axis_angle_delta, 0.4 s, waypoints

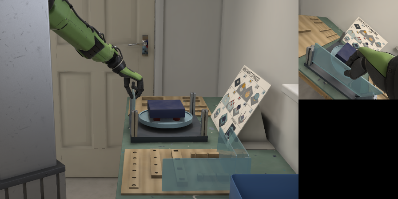R 361 -732 159, -3 -4 -100, -46 -89 5, 0, tips 15 37 124, 24 53 126, 7 51 125, -10 43 55. Base. Camera -1062 303 627, 76 -60 -27, -62 -79 1

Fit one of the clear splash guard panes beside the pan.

position: 0.0 0.0 -0.7; rotation: 0.92 -0.37 0.14 0.1; thumb: -0.1 1.0 -0.4; index: -0.1 -0.3 -0.1; middle: -0.1 -0.7 -0.4; ring: 0.0 0.0 0.0
base: 0.0 0.0 0.0
